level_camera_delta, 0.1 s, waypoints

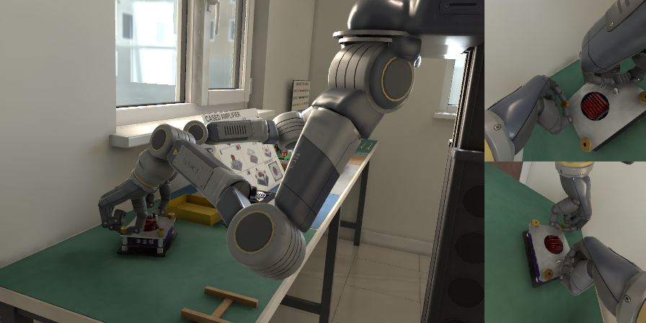R -201 348 913, -7 99 -8, -69 -10 -71, 0, tips 17 40 104, 20 51 106, 7 45 63, -10 43 56, -22 42 51. L -233 343 810, 0 100 0, 97 0 -23, 3, tips 17 -33 107, 18 -57 109, 7 -44 70, -9 -41 62, -21 -40 56. Base. Camera 386, 1 21 98, 100 -5 0

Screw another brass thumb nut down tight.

R503514501501500499500t501506499i501494498m500500500r500500501l500500501 L499501500499501500497t498491496i501507497m500500500r500500499l500500500 B500500500
